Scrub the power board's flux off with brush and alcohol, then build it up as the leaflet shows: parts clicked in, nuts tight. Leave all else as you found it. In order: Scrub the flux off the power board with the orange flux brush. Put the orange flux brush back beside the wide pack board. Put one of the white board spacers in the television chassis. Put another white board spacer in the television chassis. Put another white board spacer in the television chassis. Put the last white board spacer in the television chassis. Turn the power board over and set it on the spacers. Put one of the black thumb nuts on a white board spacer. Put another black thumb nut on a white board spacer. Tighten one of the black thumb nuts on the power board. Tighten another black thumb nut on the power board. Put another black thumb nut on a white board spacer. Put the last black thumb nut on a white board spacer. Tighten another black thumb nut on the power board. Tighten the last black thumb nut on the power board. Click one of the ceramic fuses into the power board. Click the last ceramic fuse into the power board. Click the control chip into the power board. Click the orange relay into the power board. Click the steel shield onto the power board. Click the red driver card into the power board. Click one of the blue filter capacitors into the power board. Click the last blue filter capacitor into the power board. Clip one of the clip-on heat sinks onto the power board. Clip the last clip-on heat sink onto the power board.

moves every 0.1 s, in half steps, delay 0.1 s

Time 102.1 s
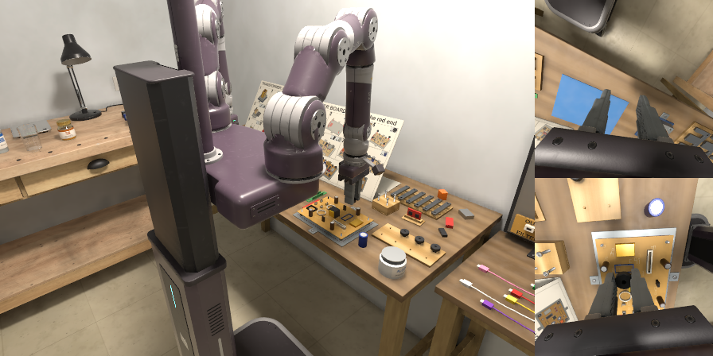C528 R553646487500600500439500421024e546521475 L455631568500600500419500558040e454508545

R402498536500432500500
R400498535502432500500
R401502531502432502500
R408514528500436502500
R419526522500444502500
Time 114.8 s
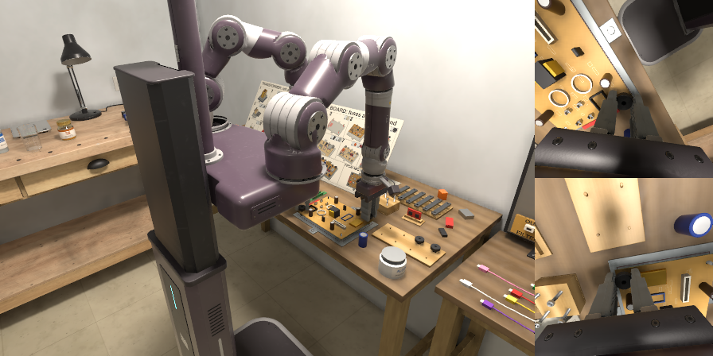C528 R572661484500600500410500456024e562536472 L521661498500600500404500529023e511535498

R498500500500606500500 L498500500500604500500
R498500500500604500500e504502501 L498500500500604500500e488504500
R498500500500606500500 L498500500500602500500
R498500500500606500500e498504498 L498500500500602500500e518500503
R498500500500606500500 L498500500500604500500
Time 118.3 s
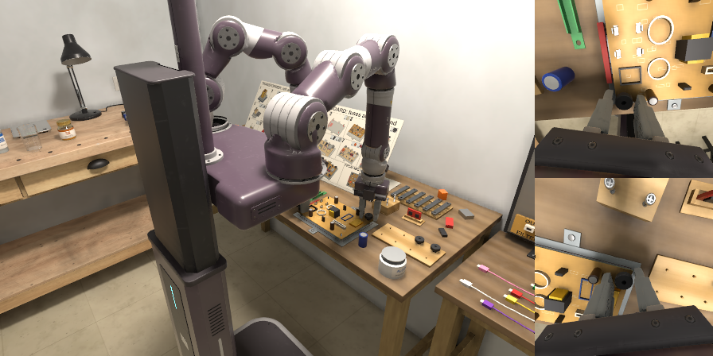C528 R573662484501600501590500455033e564536474 L521661498499600500535500406033e512535498

R500500500500498500500 L500500502502496498500
R500500500500466500500 L500500502502464498500
R500498500500424498500 L498498500500424500500
R498498500500404498500 L498498500500404500500
R498498500498400498500 L498500500500398500500
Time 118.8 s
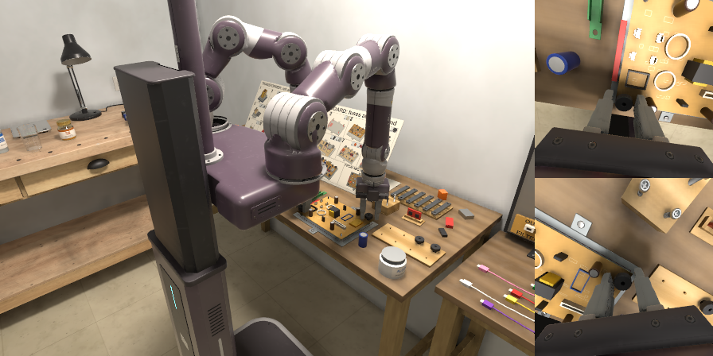C528 R573662484502600501600498501033e564536474 L521661498500600500575500434033e512535498

R498500500498400500500 L498500500500400500500
R498500500500400500500 L496498499502402500500
R496498499500400500500 L498498500502400500500
R496498499500400500500 L498498498500400500500
R496500499500400500500 L498500500500400500500
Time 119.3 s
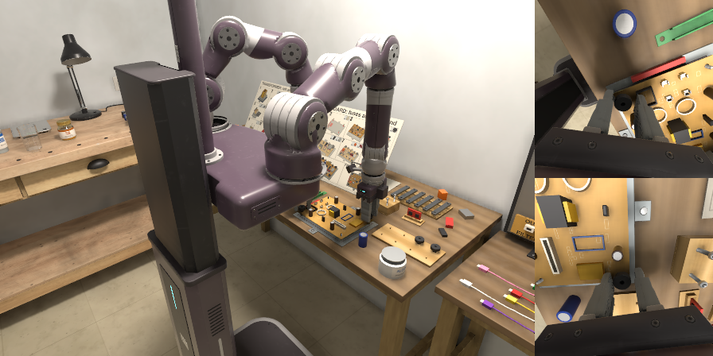C528 R573662484502600501555498583033e564536475 L521661498499600500597501524033e513535498

R496500497500400500500 L496500499500400500500
R496498497500400498500 L496500499500400500500
R496498497500402498500 L496498499500402500500
R496498497500402498500 L496498499500402500500
R496500499498400498500 L498498498500400500500
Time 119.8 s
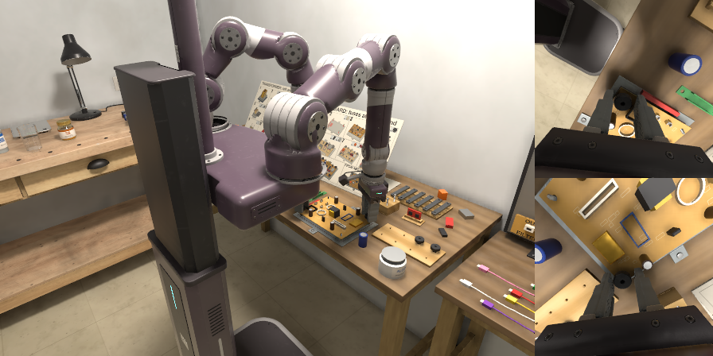C528 R573662484502600503463498593033e565536474 L521661498499600499535501594033e513535499

R496500499498402498500 L500500498500402500500
R496498497500404500500 L498500500500406500500
R496498497500404500500 L498498500500404500500
R496500497498402500500 L498498500500402500500
R496498497498402500500 L498500500500402500500
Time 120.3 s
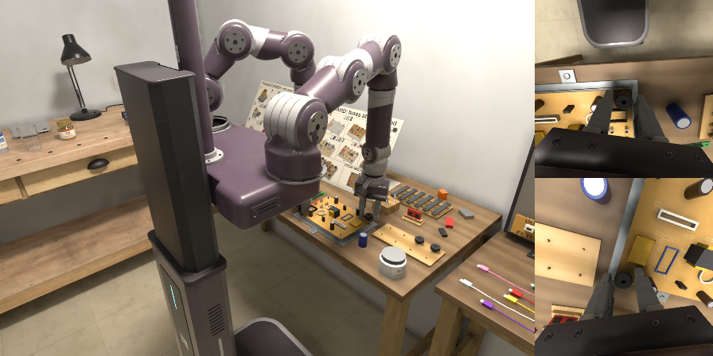C528 R573662484501600503403500523033e565536474 L521661498500600499444500583033e517534499

R496498497498402500500e498500500 L498500500500402500500e522502504
R498498500500400500500 L496500499500400500500
R498500498500394500500 L498500500500398500500
R496500497500398498500 L498498500500400500500
R496498497500400498500 L498498500500400500500
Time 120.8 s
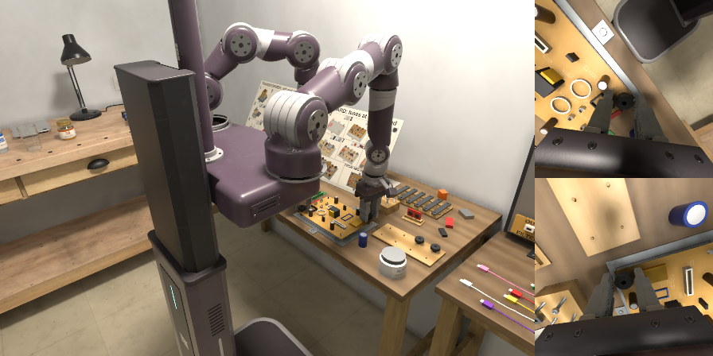C528 R573662484500600502425501434033e565536474 L521661498500600499400500502033e520534499

R498498498500400498500 L498498500500400500500
R498498498498402498500 L498498500500402500500
R498498500498432498500 L498500500500430500500
R498500500498474500500 L500500500500470500500
hold
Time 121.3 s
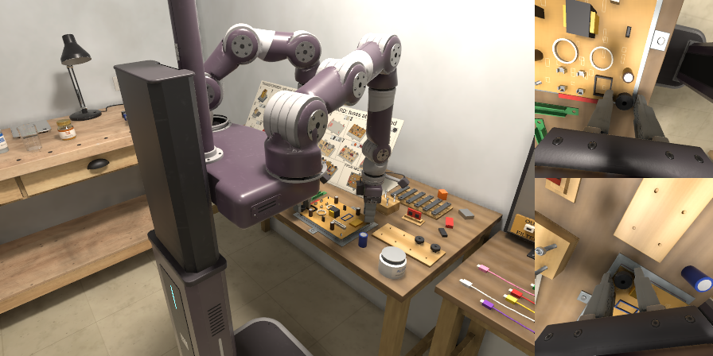C528 R573662484500600502485502401033e565536475 L521661498500600499422499437033e521535499

R498498500500500500500
hold
R498498500500502500467 L498498498500500500467
hold
L498498500
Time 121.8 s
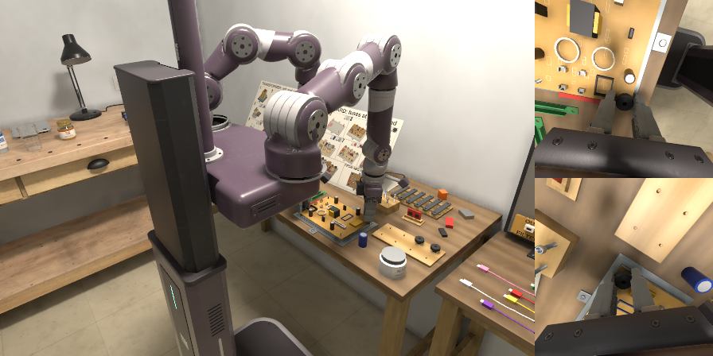C528 R573662484500600502485502401024e565536475 L521661498500600499423499437024e521535499

hold
hold
hold
R498498498498542500500 L500498500500544498500
R498498498498586500500 L500498500501586496500
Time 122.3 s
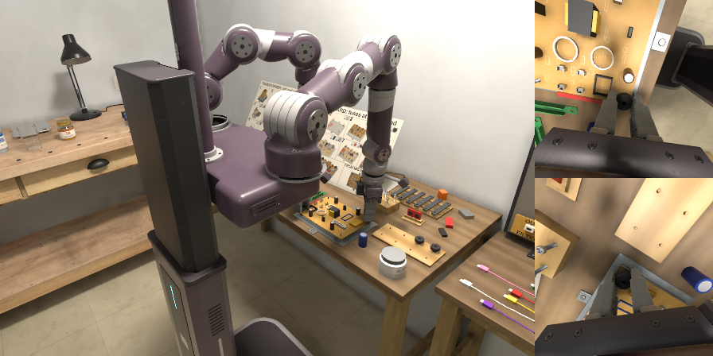C528 R573662484500600502473502404024e565536475 L521661498500600499415499448023e521535499

R496498497498600500500 L500498500499600496500
R496498497498602502500 L500498500498602498500
R496498497498602502500 L500498500500600498500
R496498497498602502500 L500498500498600498500
R496498497496602501500 L500498500498602498500
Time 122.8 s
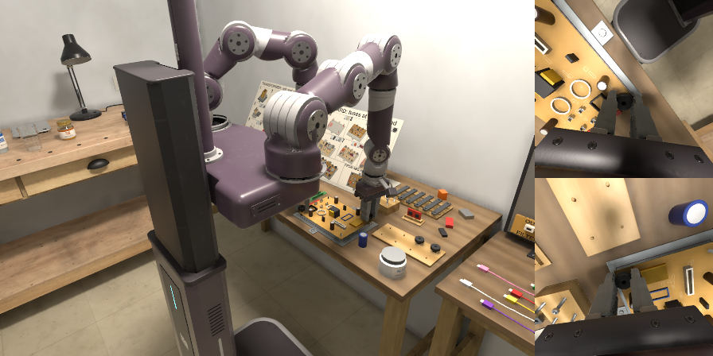C528 R573662484500600502405501468024e565536475 L521661498499600498408500540023e518535500

R496498497497602504500 L500498500498600498500
R496498497497600504500 L498498500498600498500
R496498497497600504500 L498498500498602498500
R494498497497602504500 L498498500498602498500
R494498497499600504500 L498498500496600497500
